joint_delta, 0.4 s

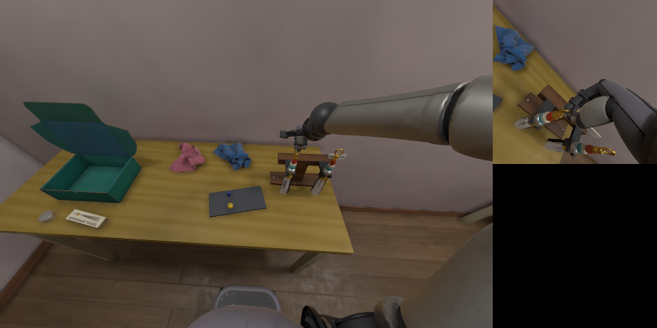R joints 155 21 16 107 -67 -29 56, 540 -153 308, -1 0 -100, 100 -7 -1, 2, tips 10 32 104, 18 43 104, 4 50 106, -11 42 103. Torso joints 844. Base. Camera 128 2 693, 65 3 -76, 5 -100 0

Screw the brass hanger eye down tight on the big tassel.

R505342456478569442754498t505518493i499492496m500492497r500501500 B500500500
